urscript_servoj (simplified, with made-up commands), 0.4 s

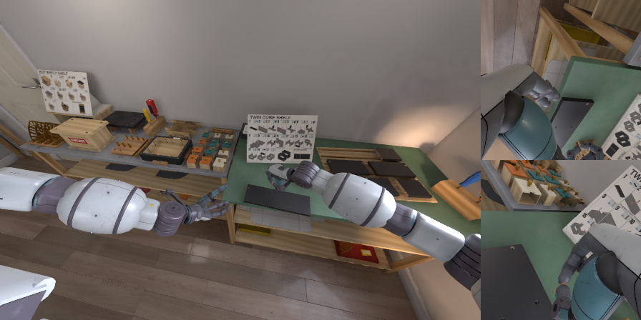R joints 58 44 -72 105 37 -48 31, 656 -69 76, 7 5 -100, 82 57 9, 0, tips 24 46 132, 28 69 135, 8 56 79. L joints 85 66 -126 131 -21 -31 -91, 498 145 144, 74 -67 0, 0 0 100, 119, tips 22 13 152, 30 -129 154, 5 -130 154. Torso joints 552. Base. Camera 131 14 754, 70 12 -71, 17 -99 0
right: servoj([1.0090, 0.7621, -1.2491, 1.8341, 0.6466, -0.8339, 0.5490])
right: rq_move(255)
right: set_thumb([0.024, 0.046, 0.132])
right: set_index([0.028, 0.069, 0.135])
right: set_middle([0.008, 0.056, 0.079])
left: servoj([1.4838, 1.1492, -2.1983, 2.2862, -0.3597, -0.5463, -1.5850])
left: rq_move(0)
left: set_thumb([0.022, 0.013, 0.152])
left: set_index([0.030, -0.129, 0.154])
left: set_middle([0.005, -0.130, 0.154])
set_torso([0.552])
set_base([0.000, 0.000, 0.0000])

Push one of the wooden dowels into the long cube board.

right: servoj([1.0167, 0.7553, -1.2972, 1.8032, 0.6951, -0.7630, 0.4653])
right: set_thumb([0.025, 0.051, 0.130])
right: set_index([0.029, 0.064, 0.133])
left: set_thumb([0.022, 0.014, 0.152])
left: set_middle([0.006, -0.130, 0.155])
set_base([0.000, 0.000, 0.0002])
